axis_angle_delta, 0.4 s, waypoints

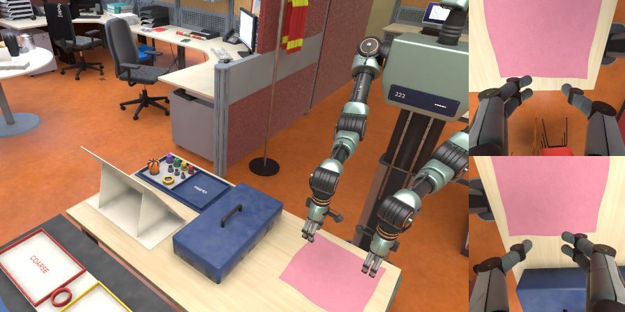R 600 -110 137, -5 0 -100, 100 -1 -5, 46, tips 0 -32 146, 12 31 147, -12 31 147. L 600 98 137, -5 0 -100, -100 0 5, 46, tips 0 32 146, 12 -31 147, -12 -31 147. Base. Camera 1416 157 966, -66 -51 -55, -64 77 4

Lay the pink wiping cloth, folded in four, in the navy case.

right position: 0.2 -0.1 -10.1; rotation: 0.05 -0.86 0.51 2.0; gripper: 4.6; thumb: 0.0 0.0 0.0; index: 0.0 0.0 0.0; middle: 0.0 0.0 0.0
left position: 0.0 -0.2 -10.1; rotation: -0.05 -0.89 0.45 1.1; gripper: 4.6; thumb: 0.0 0.0 0.0; index: 0.0 0.0 0.0; middle: 0.0 0.0 0.0
base: 0.0 0.0 0.0
